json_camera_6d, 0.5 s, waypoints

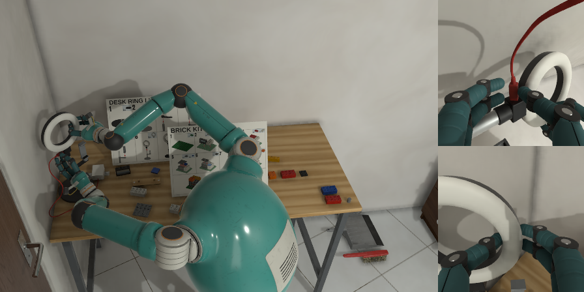R -559 -86 1705, -78 -29 56, 62 -52 59, 19, tips 0 -18 145, 12 18 147, -12 18 147. L -615 47 1712, -63 -77 -2, 53 -41 -74, 18, tips 0 18 146, 12 -17 147, -12 -16 147. Base. Camera 1416, 3 -75 -67
{"right": {"position": [-0.559, -0.086, 1.705], "rotation": [-0.122, -0.802, -0.585, 0.616, -0.524, 0.589], "gripper": 0.019, "thumb": [0.000, -0.018, 0.145], "index": [0.012, 0.018, 0.147], "middle": [-0.012, 0.018, 0.147]}, "left": {"position": [-0.615, 0.047, 1.712], "rotation": [-0.561, 0.479, -0.675, 0.533, -0.415, -0.737], "gripper": 0.018, "thumb": [0.000, 0.018, 0.146], "index": [0.012, -0.017, 0.147], "middle": [-0.012, -0.016, 0.147]}, "base": [0.000, 0.000, 0.000]}

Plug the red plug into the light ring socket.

{"right": {"position": [-0.555, -0.086, 1.700], "rotation": [-0.123, -0.802, -0.584, 0.612, -0.525, 0.592], "gripper": 0.041, "thumb": [0.000, -0.029, 0.145], "index": [0.012, 0.030, 0.146], "middle": [-0.012, 0.032, 0.146]}, "left": {"position": [-0.585, 0.078, 1.700], "rotation": [-0.572, 0.465, -0.676, 0.426, -0.536, -0.729], "gripper": 0.017, "thumb": [0.000, 0.019, 0.145], "index": [0.012, -0.017, 0.147], "middle": [-0.012, -0.016, 0.147]}, "base": [0.000, 0.000, 0.000]}
